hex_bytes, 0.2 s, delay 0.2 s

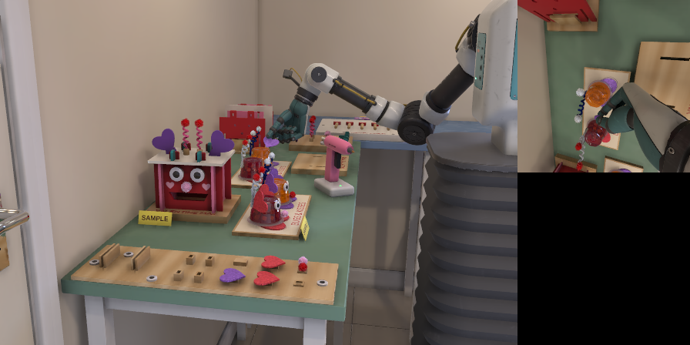R 35 332 1592, -73 45 -51, 17 85 50, 0, tips 15 38 125, 17 51 125, 7 44 68, -10 41 60, -21 40 54. Base. Camera 434, 0 27 96, 100 0 0

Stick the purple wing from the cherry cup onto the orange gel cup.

86A94487781A8DD442FE98087EF80C8008008008007FF8158008008007FD7F3808800800800
